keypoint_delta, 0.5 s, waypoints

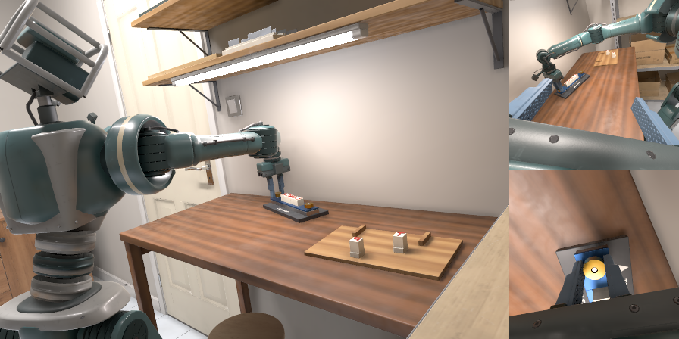R 36 317 1293, 1 100 1, 90 -1 44, 27. L -469 54 1277, 87 20 -46, -50 43 -75, 110. Base. Camera 1266, -2 17 99, 99 15 0

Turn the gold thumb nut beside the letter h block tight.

R500500498492499482506499516 L500500499 B500500500
